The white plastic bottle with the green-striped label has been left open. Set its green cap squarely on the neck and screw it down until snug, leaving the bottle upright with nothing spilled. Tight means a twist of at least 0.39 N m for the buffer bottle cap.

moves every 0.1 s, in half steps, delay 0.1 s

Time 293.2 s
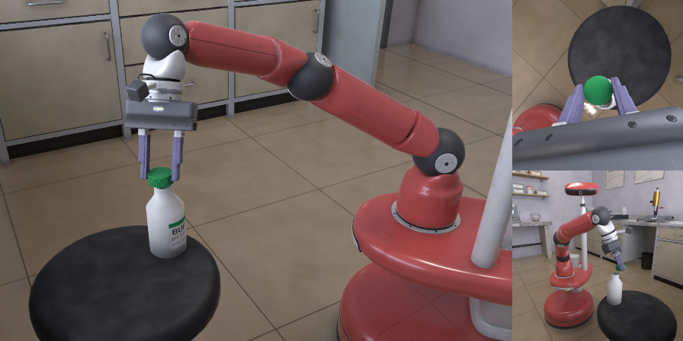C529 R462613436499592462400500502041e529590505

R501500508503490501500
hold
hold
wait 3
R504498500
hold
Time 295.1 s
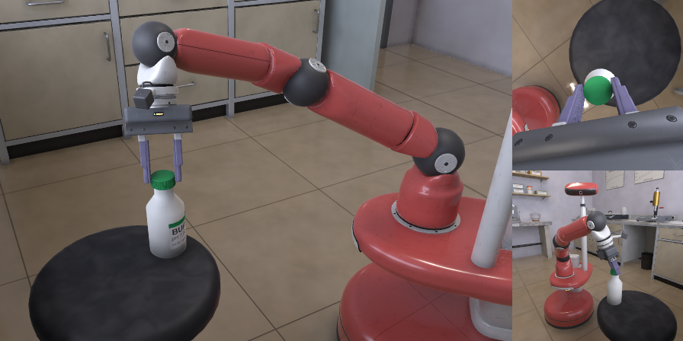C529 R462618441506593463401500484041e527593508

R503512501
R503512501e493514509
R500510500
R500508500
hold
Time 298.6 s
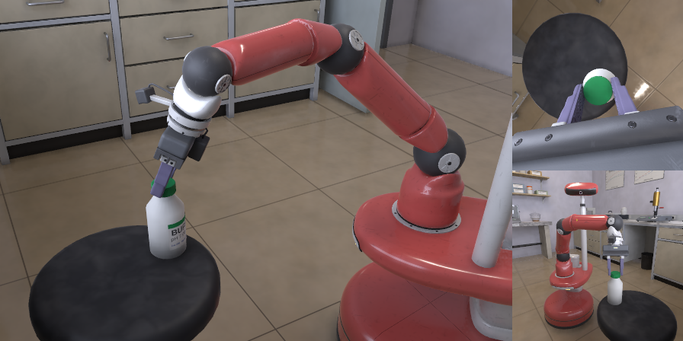C529 R460621443463592507521501598041e542575501

R500520504499540498500
R500520504499540498500e482528469
R500520504499542498500
R500520504499540498500
R500520504499540498500
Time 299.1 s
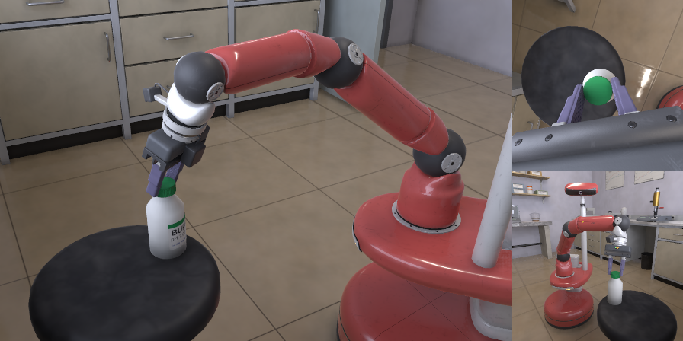C529 R461621443468592522558501582041e540580492

R500520504499534498500
R499520503499526498500
R499520503499514498500
hold
hold
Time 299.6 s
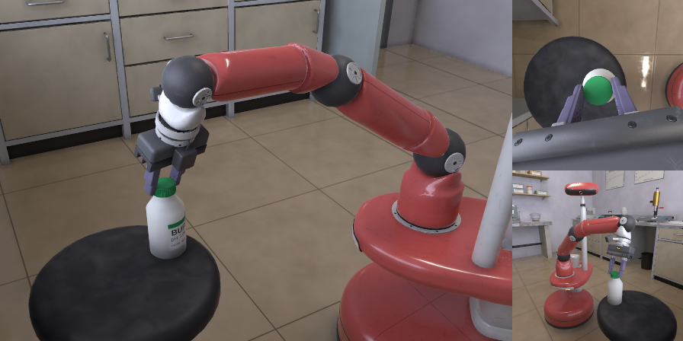C529 R461621443473592527572501569041e539585486

R502510504499502498510
R503500503499500498509
R502488504499492498500
R502470504497482499500
R503470501497464497500
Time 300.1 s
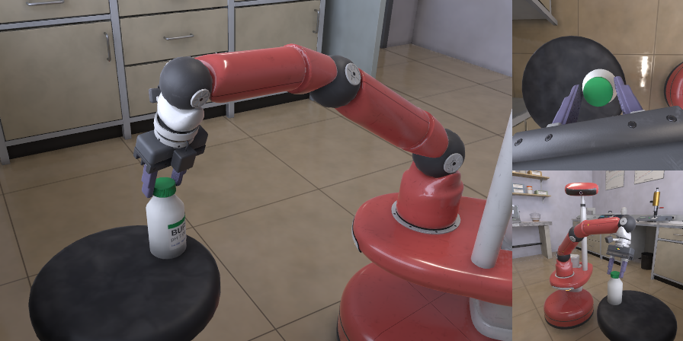C529 R461619444473593525568500574050e540583487

R500476500497442497500
R497482499498420496500
R498488496498402494486e495478570
R501494493499392492500e486494567
R502496495499388494486
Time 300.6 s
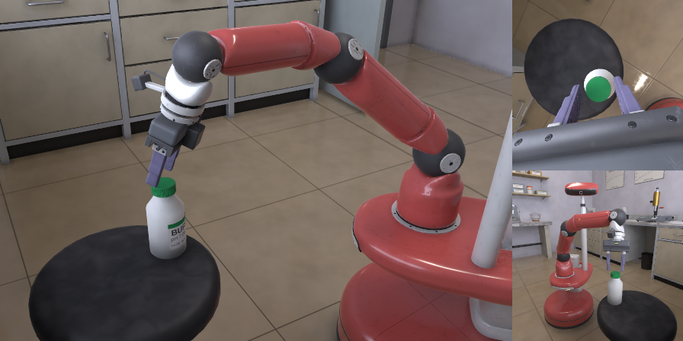C529 R460615443468595502507500600036e540576503

R503498492501386493500
R504500494502386495500
R507502495501388497500e465546509
R508500499502392499500e467552495
R508502499501402502500
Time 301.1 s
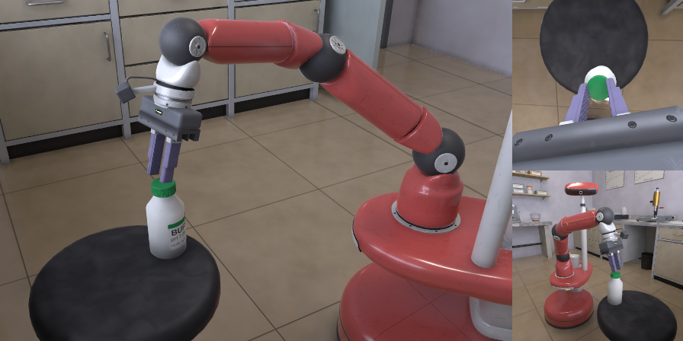C529 R461615441485596476416500555028e533585509

R510502498501414502500
R509504500500432500500
R506506499500452500500
R503508501500474500500
R503510501
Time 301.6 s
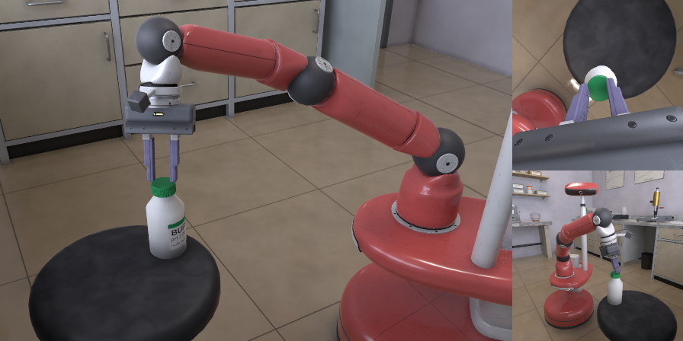C529 R462617440502596472400500493028e529592501

R502514499
R500516500
R497526499
R497532497
hold
